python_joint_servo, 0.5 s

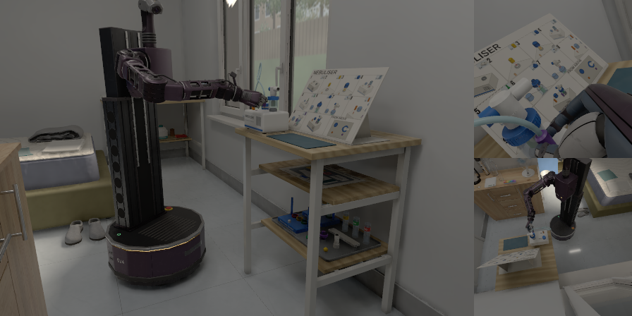R joints 69 28 -80 95 19 -31 134, 600 86 917, 18 92 -36, 98 -21 -4, 2, tips 14 28 104, 13 49 105, 6 37 53, -9 36 47, -18 35 42. Torso joints 569. Base. Camera 1207 -1186 1024, -49 84 -25, 86 50 -1
arm.servo_j([1.196, 0.492, -1.404, 1.652, 0.338, -0.538, 2.347])
arm.gripper.move(0.002)
arm.move_thumb(0.014, 0.028, 0.104)
arm.move_index(0.013, 0.049, 0.105)
arm.move_middle(0.006, 0.037, 0.053)
arm.move_ring(-0.009, 0.036, 0.047)
arm.move_little(-0.018, 0.035, 0.042)
torso.move(0.569)
base.move(0.000, 0.000, 0.000)

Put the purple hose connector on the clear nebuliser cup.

arm.servo_j([1.167, 0.483, -1.404, 1.629, 0.319, -0.525, 2.343])
arm.gripper.move(0.000)
arm.move_thumb(0.016, 0.054, 0.092)
arm.move_index(0.019, 0.023, 0.091)
torso.move(0.568)
